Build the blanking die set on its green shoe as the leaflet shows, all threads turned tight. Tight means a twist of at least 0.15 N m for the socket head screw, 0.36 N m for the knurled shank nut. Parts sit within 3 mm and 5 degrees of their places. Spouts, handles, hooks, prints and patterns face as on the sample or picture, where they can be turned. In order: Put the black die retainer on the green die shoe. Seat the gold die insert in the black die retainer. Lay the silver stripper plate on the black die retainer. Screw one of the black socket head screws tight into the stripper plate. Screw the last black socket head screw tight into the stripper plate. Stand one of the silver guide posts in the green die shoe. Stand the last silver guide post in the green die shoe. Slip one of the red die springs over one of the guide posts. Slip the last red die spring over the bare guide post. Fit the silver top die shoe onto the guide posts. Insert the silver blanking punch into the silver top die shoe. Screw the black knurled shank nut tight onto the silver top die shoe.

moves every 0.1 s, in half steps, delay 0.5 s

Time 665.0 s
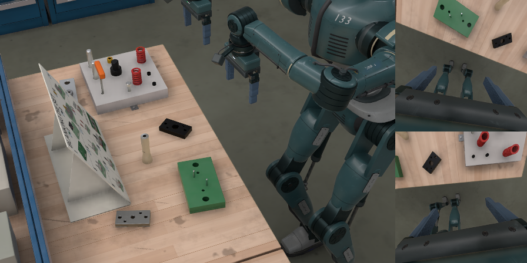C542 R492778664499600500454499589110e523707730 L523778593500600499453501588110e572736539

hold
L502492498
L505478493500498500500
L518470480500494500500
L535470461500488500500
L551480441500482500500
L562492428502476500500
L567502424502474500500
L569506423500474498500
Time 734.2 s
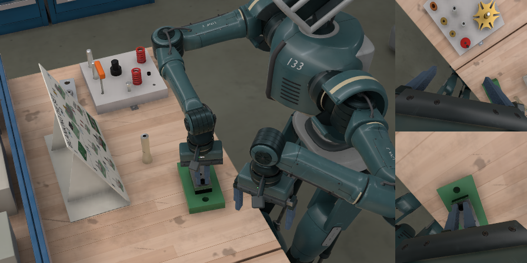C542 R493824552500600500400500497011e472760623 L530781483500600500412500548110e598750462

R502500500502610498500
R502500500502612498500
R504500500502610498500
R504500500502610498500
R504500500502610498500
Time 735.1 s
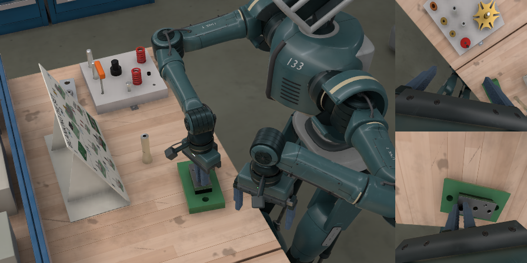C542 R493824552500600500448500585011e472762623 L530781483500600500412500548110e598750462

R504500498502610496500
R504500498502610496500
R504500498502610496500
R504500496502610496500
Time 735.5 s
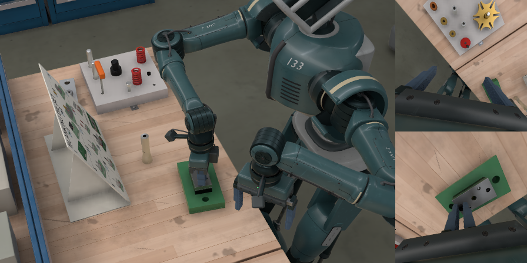C542 R493824552499600499527501596011e472763624 L530781483500600500412500548110e598750462

R504500496502610496500
R504500496502610496500
R502500496500610496500
R502500496500610496500
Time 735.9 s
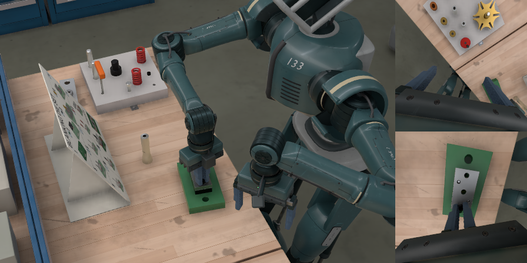C542 R493824552499600499589501546011e472765624 L530781483500600500412500548110e598750462

R502500496500610498500
R502500496500612498500
R502498496500612498500
R500498496500610498500e506526501
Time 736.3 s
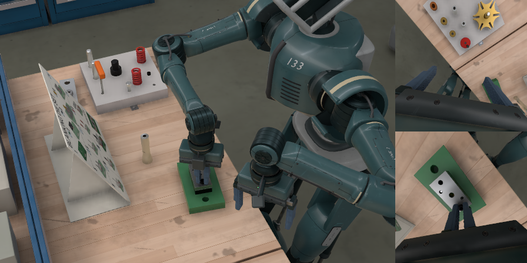C542 R493824552499600501594501467011e473767624 L530781483500600500412500548110e598750462

R500498498500610498500
R500498498500610498500
R500498498500610498500
R500498498500610498500
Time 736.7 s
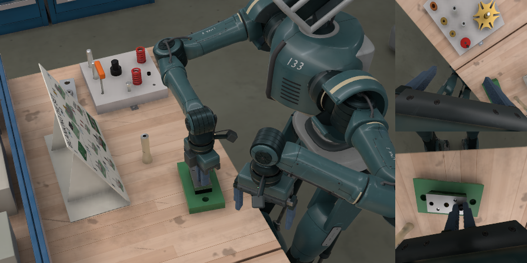C542 R493824552500600501540500408011e473770624 L530781483500600500412500548110e598750462

R500498498500582498500
R502498498500538498500
hold
hold
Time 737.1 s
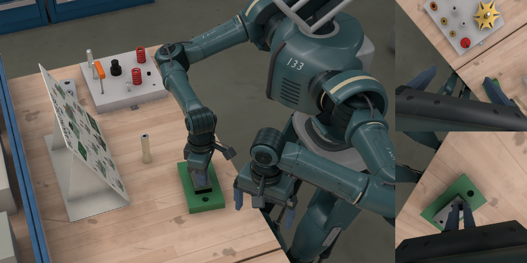C542 R493824552500600500461500408011e475775624 L530781483500600500412500548110e598750462

R502498498500500498510
hold
R500500500
hold
